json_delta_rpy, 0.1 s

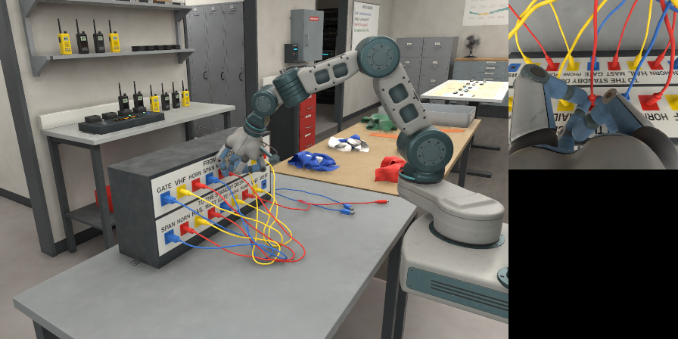R 680 78 190, 50 -1 -87, 63 69 35, 21, tips 0 -25 127, -23 0 98, 0 16 155, -18 0 156. Base. Camera -8 963 571, 54 -78 -31, -83 -56 -2

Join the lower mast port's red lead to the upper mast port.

{"arm": {"grip": 0.04}}
